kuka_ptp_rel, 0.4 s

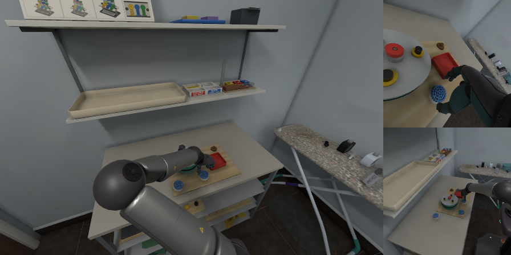R joints -48 51 -71 116 43 24 22, 494 -126 89, 0 1 -100, 47 -88 -1, 68, tips 15 5 124, 23 88 126, 7 89 125, -10 40 66, -21 39 59. Torso joints 698. Base. Camera 24 124 741, 77 -29 -57, -35 -94 0

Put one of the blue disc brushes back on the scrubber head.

PTP_REL {A1 1.22, A2 -1.09, A3 1.97, A4 0.82, A5 0.47, A6 -2.55, A7 -2.29}
GRIP(68.0)
